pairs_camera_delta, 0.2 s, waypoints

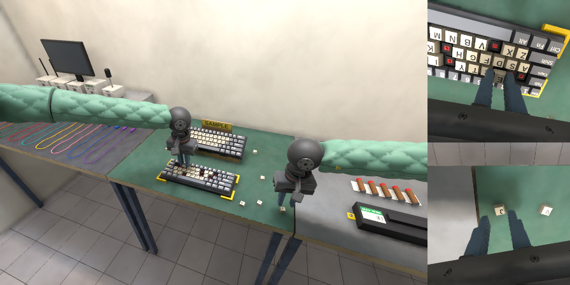R 240 198 620, 0 80 60, -99 -7 8, 28. L -120 86 770, 0 80 60, -95 -19 26, 16. Camera 577, 0 -80 -60

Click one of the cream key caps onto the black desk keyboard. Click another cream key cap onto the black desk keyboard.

R: position x=+0 y=+0 z=+0 rotation rx=+0.2 ry=+0.4 rz=+0.0 | L: position x=+0 y=+2 z=+1 rotation rx=-0.4 ry=+0.6 rz=+0.4 grip=-16
